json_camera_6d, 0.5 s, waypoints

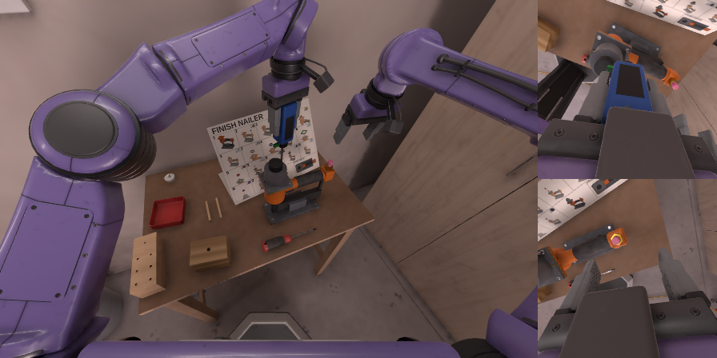R 229 -118 515, -5 44 90, 98 -14 13, 78. L 37 -135 478, 0 65 76, 81 -45 38, 46. Base. Head 0 49. Camera 623, 0 -66 -75
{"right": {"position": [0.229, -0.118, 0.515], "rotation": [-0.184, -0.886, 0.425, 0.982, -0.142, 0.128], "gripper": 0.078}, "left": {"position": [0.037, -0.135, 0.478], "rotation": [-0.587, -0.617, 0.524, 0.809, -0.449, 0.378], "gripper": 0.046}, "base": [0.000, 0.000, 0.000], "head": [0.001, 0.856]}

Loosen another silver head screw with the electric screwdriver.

{"right": {"position": [0.230, -0.119, 0.516], "rotation": [-0.190, -0.887, 0.421, 0.980, -0.146, 0.133], "gripper": 0.078}, "left": {"position": [0.037, -0.131, 0.484], "rotation": [-0.587, -0.609, 0.533, 0.810, -0.442, 0.386], "gripper": 0.036}, "base": [0.000, 0.000, 0.000], "head": [0.001, 0.856]}
